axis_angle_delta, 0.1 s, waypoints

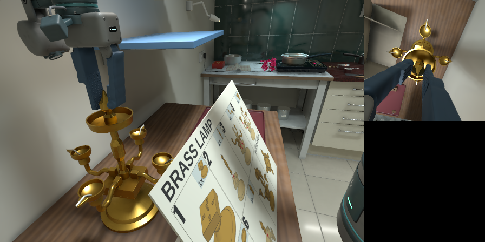R 634 328 284, 0 1 -100, 97 26 0, 27. Base. Camera 300 524 412, 53 -72 -45, -82 -57 -5

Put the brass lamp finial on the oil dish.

position: -0.1 -1.0 0.0; rotation: -0.02 0.01 -1.00 40.2; gripper: 0.0
base: 0.0 0.1 0.0
